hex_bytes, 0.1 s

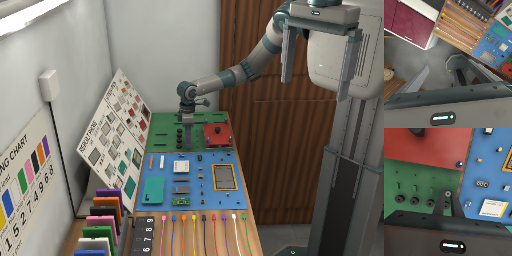R -29 824 1435, 0 100 -1, 3 -1 -100, 17. L 253 281 736, 0 100 0, -62 0 79, 128. Base. Camera 843, -1 46 89, 100 2 0

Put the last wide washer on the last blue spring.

80C7FB775800800800FFF800800800800800800000800800800
